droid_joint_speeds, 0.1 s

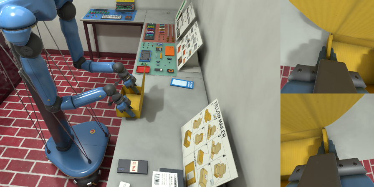R joints -21 -5 107 -15 -69 21, 514 -108 837, 59 -3 -81, 0 -100 4, 13. L joints -17 -4 108 -9 -72 17, 512 118 836, 54 -1 -84, -1 -100 0, 13. Torso joints 686. Base. Camera 656 -957 1773, -8 74 -66, 99 11 0

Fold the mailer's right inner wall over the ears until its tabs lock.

[-0.01, -0.02, -0.10, -0.07, 0.15, 0.07, 1.00, 0.00, 0.00, -0.01, 0.00, 0.00, 0.00, 1.00, 0.000, 0.000, 0.000, 0.00]
